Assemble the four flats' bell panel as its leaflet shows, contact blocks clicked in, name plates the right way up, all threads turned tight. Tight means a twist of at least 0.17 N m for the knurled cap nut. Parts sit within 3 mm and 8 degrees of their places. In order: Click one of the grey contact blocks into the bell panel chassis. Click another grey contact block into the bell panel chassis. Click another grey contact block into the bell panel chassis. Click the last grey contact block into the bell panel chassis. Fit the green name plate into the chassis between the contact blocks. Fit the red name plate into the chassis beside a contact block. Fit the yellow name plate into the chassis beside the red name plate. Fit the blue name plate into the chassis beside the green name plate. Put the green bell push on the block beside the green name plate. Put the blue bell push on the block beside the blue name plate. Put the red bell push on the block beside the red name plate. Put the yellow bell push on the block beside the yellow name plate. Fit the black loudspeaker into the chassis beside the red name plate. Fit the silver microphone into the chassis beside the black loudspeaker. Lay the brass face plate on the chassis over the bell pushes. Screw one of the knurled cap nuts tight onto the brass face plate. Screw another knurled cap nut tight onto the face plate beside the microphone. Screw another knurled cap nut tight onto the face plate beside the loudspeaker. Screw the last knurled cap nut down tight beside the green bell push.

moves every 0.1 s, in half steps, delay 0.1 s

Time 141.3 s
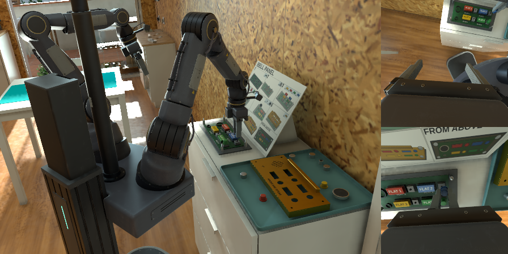C525 R538657556500600500524500403016e506542512 L446595598529595510532500405110e366537545

R500504500
R500500498
hold
hold
hold
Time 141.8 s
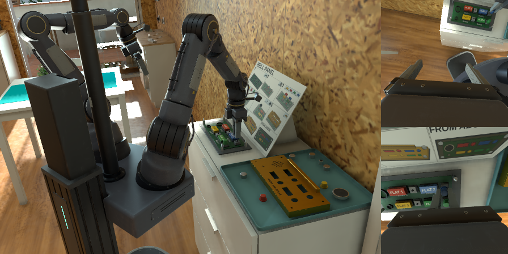C525 R538658558500600500524500403016e506543513 L446595598529595510532500405110e366537545

R500498496
hold
R500498496
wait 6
R500508500
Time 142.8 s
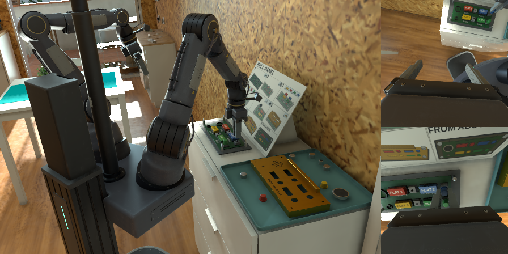C525 R538658557500600500524500403016e506543513 L446595598529595510532500405110e366537545

R500514500
R500516498
R498510498
R498510498
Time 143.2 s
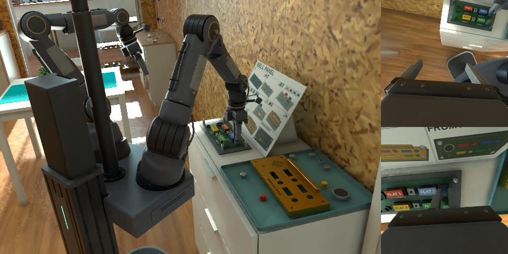C525 R538661558500600500524500403016e507544515 L446595598529595510532500405110e366537545

R498510498
hold
hold
R500500498500500500510
R500498498500500500509
